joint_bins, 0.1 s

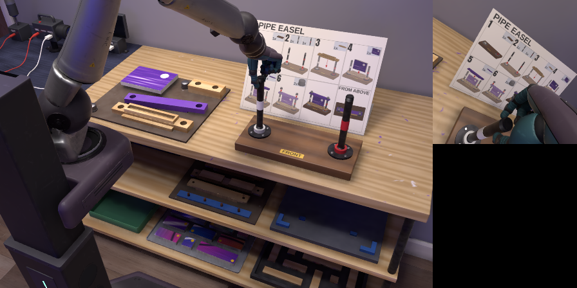R joints 63 31 28 101 13 19 -42, 505 -296 214, 0 0 -100, 98 -20 0, 13, tips 15 27 124, 17 66 125, 7 45 69, -10 42 62, -22 40 56. Torso joints 756. Base. Camera -499 -653 847, 69 35 -63, 42 -91 -4

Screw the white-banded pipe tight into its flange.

128 128 128 128 128 128 128 21 125 130 128 131 125 128 128 128 128 128 128 128 128 128 128 128 128 128 128
